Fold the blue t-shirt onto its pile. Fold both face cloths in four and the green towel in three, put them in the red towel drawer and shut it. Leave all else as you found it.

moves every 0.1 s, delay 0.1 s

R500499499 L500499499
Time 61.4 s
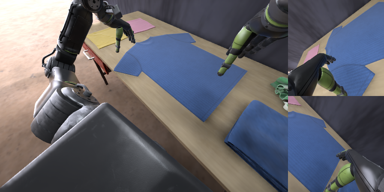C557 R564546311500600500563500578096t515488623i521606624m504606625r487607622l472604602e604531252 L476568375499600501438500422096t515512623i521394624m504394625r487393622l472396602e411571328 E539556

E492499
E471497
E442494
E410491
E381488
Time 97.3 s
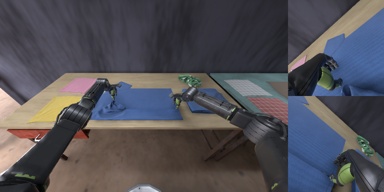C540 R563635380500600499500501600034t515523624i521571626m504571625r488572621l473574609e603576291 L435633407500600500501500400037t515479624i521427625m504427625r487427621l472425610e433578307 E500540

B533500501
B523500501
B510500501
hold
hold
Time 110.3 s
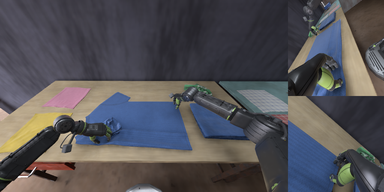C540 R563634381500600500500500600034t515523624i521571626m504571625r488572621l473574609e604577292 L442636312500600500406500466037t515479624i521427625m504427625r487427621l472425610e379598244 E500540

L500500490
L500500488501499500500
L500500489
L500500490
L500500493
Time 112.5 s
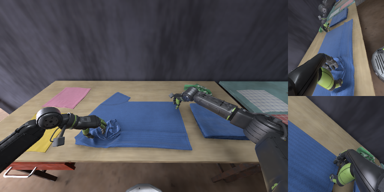C540 R563634381500600500500500600034t515523624i521571626m504571625r488572621l473574609e604577292 L438619316500600500418500442037t515479624i521427625m504427625r487427621l472425610e375590246 E500540

L493487520500484501500
L494489521500484500500
L495491521500483500500
L496494522500483500500
L498497523500484500500
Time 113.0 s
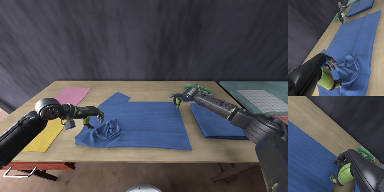C540 R563634381500600500500500600034t515523624i521571626m504571625r488572621l473574609e604576292 L434613329500600499444499417037t515479624i521427625m504427625r487427621l472425610e378592254 E500540

L498498524500484501500
L499499523500484501500
L499499523501483500500
L499499523501483500500
L499499523500484501500
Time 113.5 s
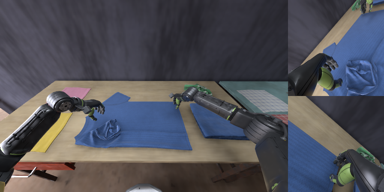C540 R563634380500600500500500600034t515523624i521571626m504571625r488572621l473574609e604576292 L433612343500600500473500404037t515479624i521427625m504427625r487427621l472425610e384596264 E500540

L499499523500484501500
L498499520500486500500
L499499517500488500500
L499499512501491501500
L499499508501494501500
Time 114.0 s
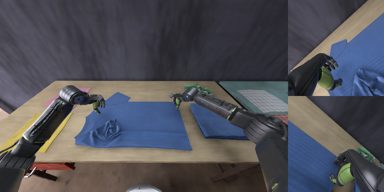C540 R563634380500600500500500600034t515523624i521571626m504571625r488572621l473574609e604576292 L432612353500600499496499400037t515479624i521427625m504427625r487427621l472425610e391598273 E500540

L500499504500497500500
L500499501500499500500
L500499499
hold
L501499498t500503500i500497500m500497500r500496500l500496500
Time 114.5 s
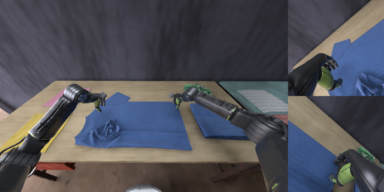C540 R563634380500600500500500600034t515523624i521571626m504571625r488572621l473574609e604576292 L432613355500600499500499400037t515479624i521427625m504427625r487427621l472425610e392598274 E500540

L503501496
L506503493
L509504489
L512506485
L516508482
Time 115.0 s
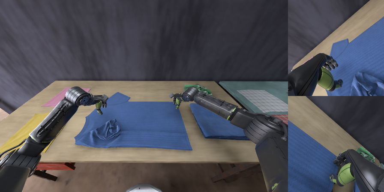C540 R563634380500600500500500600034t515523624i521571626m504571625r488572621l473574609e604576292 L435615351500600500500500400043t515482624i521424625m504424625r487423621l472421610e392600272 E500540

L518510480500499500500
L519511479
L519512479
L517513480
L514515482501500500500
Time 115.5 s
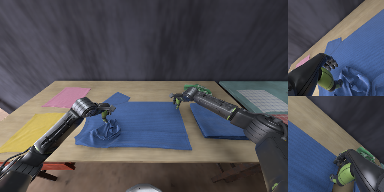C540 R563634380500600500500500600034t515523624i521571626m504571625r488572621l473574609e604576292 L446623339500600500501500400043t515482624i521424625m504424625r487423621l472421610e394605268 E500540

L512519484
L509522487
L505522491
L503519494
L501515496
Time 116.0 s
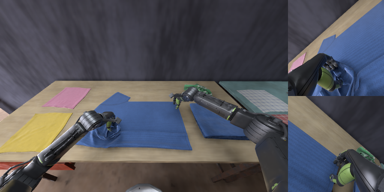C540 R563634381500600500500500600034t515523624i521571626m504571625r488572621l473574609e604576292 L450633334500600501501501400043t515482624i521424625m504424625r487423621l472421610e395610262 E500540

L500511498
hold
L500501499
hold
hold
hold
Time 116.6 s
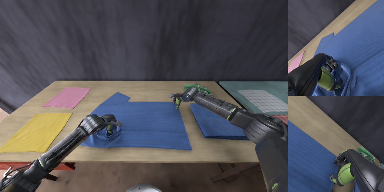C540 R563634381500600500500500600034t515523624i521571626m504571625r488572621l473574609e604576292 L450637334500600501501501400043t515482624i521425625m504424625r487423621l472421610e395611260 E500540

Lt500494500i500504500m500505500r500505500l500503500
hold
Li500504500m500505500l500503500
Lt500496500i500504500m500505500r500504500l500504500
Lt500496500i500504500m500505500r500504500
Lt500496500i500504500m500505500r500504500l501504500
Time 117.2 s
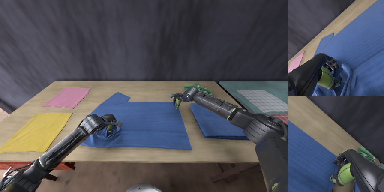C540 R563634381500600500500500600034t515523624i521571626m504571625r488572621l473574609e604576292 L450637334500600501501501400027t515474624i521432625m504433626r487431621l472427610e395611260 E500540

Lt500496500i500504500m500505500r500504500l501505500
Lt500496500i500504500m500505500r500504500l500505500
Lt500496500i500504500m500506500r500504500l500505500
Lt500496500i500504500m500506500r500504500l500506500
Lt500496500i500504500m500506500r500504500l500506500
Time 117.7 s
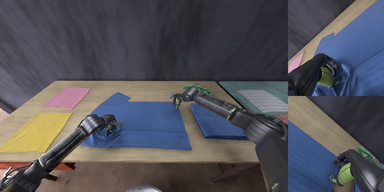C540 R563634381500600500500500600034t515523624i521571626m504571625r488572621l473574609e604576292 L450637334500600501501501400015t515469624i521437625m504440626r487436621l472434610e395611260 E500540

Lt500495500i500504500m500506500r500504500l500506500
Lt500495500i500504500m500506499r500504500l500506500
Lt500495500i500504500m500506499r500504500l500506500
Lt500495500i500504500m500506500r500504500l500506499
Lt500495500i500505500m500505500r500504500l500506499
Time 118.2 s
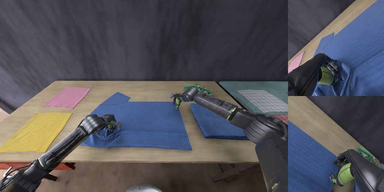C540 R563634381500600500500500600034t515523624i521571626m504571625r488572621l473574609e604576292 L450637334500600501501501400000t515461625i521444625m504450626r487443621l472445609e395611260 E500540

Lt500495500i500505500m500504500r500504500l500506500
Lt500494500i500505500r500505500
Lt500494500i500505500r500505500l501503500
Lt500494499i500506499r500505500
Lt500494498i500504499m500503499r500505500
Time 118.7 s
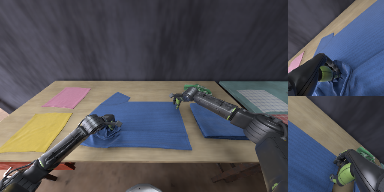C540 R563634381500600500500500600034t515523624i521571626m504571625r488572621l473574609e604576292 L450636334500600501501501400000t515458626i521448626m504452626r487450621l472450609e395611260 E500540

Lt502479492i499513495m501506497
Lt504467485i498519492m501509495
Lt505463481i497521490m501509494
Lt505464482m501508495
hold
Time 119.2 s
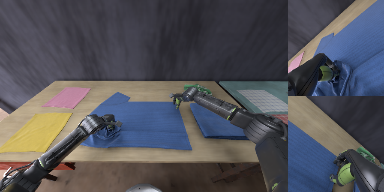C540 R563634381500600500500500600034t515523624i521571626m504571625r488572621l473574609e604576292 L450637334500600501501501400000t514453624i522448626m505454625r487453621l473451609e395611260 E500540

hold
L499496500
L499494501
L499491502
L499489503
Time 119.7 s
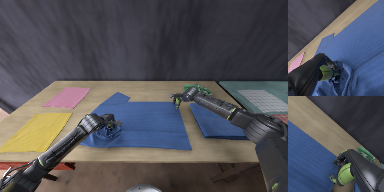C540 R563634381500600500500500600034t515523624i521571626m504571625r488572621l473574609e604576292 L449634335500600501501501400000t515453624i522448626m506454625r487453621l473451609e395610261 E500540

L499487505499500500500
L499487506
L499488508
L498490511
L498493513
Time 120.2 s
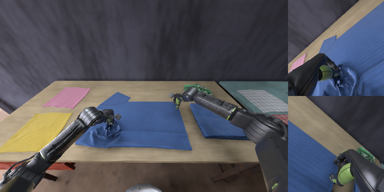C540 R563634381500600500500500600034t515523624i521571626m504571625r488572621l473574609e604576292 L449629339500600500501500400000t515453624i522448626m506454625r487453621l473451609e396609267 E500540

L498494513t499505500i499502500m497495501r500496500l500496500
L498495512i500501500
L498496510t499505499l500497500
L499497508t499502499
L499498505t500499499i499503499
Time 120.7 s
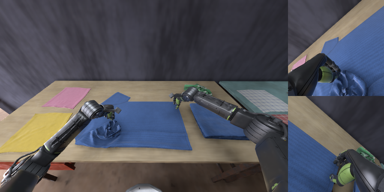C540 R563634380500600500500500600034t515523624i521571626m504571625r488572621l473574609e604576292 L448626346500600500501500400000t514458624i522448626m503449626r487449621l473447609e398607271 E500540

L500499502t500496499i499503499m500501500
hold
Lt501496499
Lt501497499
Lt501498499
hold
Lt501497499
Lm501501499
Lt501496499
hold
Li500503499
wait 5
L500498496500498500500t501497499i500502499r500499500
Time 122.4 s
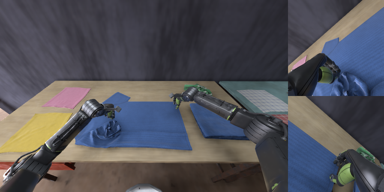C540 R563634380500600500500500600034t515523624i521571626m504571625r488572621l473574609e604576292 L448626347500600500501500400000t514457624i522449626m504450626r487449621l473447609e398607271 E500540

L500497491500496500500t500505500i501495500m499494500r500493501l499493501
L501497486500493500500t500517501i500484501m500487501r500483501l499486501
L501496483500490500500t500523500i501476501m499475502r500479501l498480500
L502495479500488500500t500520500i499485500m500483500r501486499l500487500
L502496476500487500500i499490499m500489499r501491499l501491499
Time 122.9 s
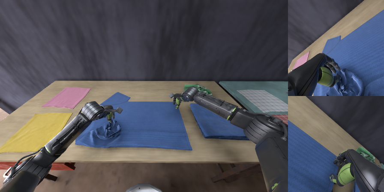C540 R563634380500600500500500600034t515523624i521571626m504571625r488572621l473574609e604576292 L448625340500600500514500401029t514475624i523430627m503431627r487431623l471430610e399610269 E500540

L503498475500486500500t501504500i498497498m501497498l502494499
L503500476500486501500i499498499r500497500
L503504477499491501500
L503507478
L503512481
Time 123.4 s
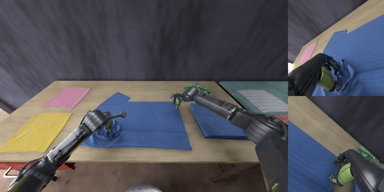C540 R563634381500600500500500600034t515523624i521571626m504571625r488572621l473574609e604576292 L450627326500600500534500406041t515482624i521425625m504425625r488425622l473422609e402614265 E500540

L502516485500500500500
L501517490
L501516494
L501514497
L500510499
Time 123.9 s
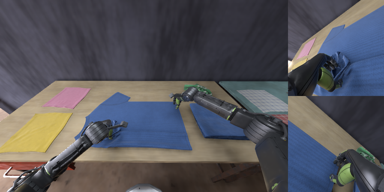C540 R563634381500600500500500600034t515523624i521571626m504571625r488572621l473574609e604577292 L451635322500600500534500406041t515482624i521425625m504425625r488425622l473422609e401617259 E500540

hold
hold
L500499499
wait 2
Lt500495500i500504500m500504500r500505500l500506500
hold
